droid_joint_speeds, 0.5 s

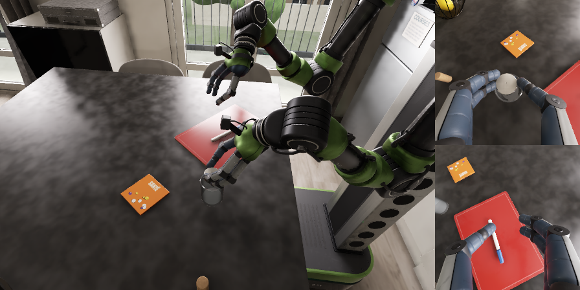R joints -18 15 119 46 -102 90, 552 25 1014, 51 26 -82, 46 -89 0, 39, tips 0 -29 146, 12 27 147, -12 28 147. L joints 19 -3 133 40 -96 78, 529 298 986, 66 22 -72, 16 -98 -15, 30, tips 0 24 146, 12 -21 146, -12 -25 147. Torso joints 598. Camera 488 632 1399, 7 -71 -70, -99 -11 2

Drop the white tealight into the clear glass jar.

[0.00, 0.00, 0.00, 0.00, 0.00, 0.00, 0.69, 0.000, 0.000, 0.000, 0.000, 0.000, 0.000, 0.000, 0.000, 0.000, -0.01, -0.04, -0.03, -0.01, 0.06, -0.04, 0.89, 0.000, -0.005, -0.001, 0.000, 0.006, -0.002, 0.000, 0.004, 0.000, 0.000]
